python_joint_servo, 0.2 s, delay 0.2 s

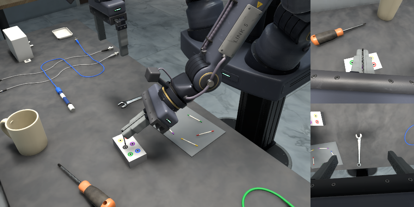R joints -21 38 5 76 -22 76 33, 512 -57 1004, 0 0 -100, 0 -100 0, 110. L joints -5 41 -10 110 -33 -23 4, 603 142 879, 75 -32 -58, -39 -92 0, 2. Torso joints 476. Camera 826 602 1358, -43 -65 -62, -81 59 -5
right.servo_j([-0.373, 0.667, 0.089, 1.321, -0.381, 1.331, 0.571])
right.gripper.move(0.110)
left.servo_j([-0.088, 0.712, -0.173, 1.916, -0.568, -0.401, 0.070])
left.gripper.move(0.002)
torso.move(0.476)

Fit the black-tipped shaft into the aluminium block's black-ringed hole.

left.servo_j([-0.097, 0.724, -0.184, 1.923, -0.552, -0.420, 0.059])
left.gripper.move(0.000)
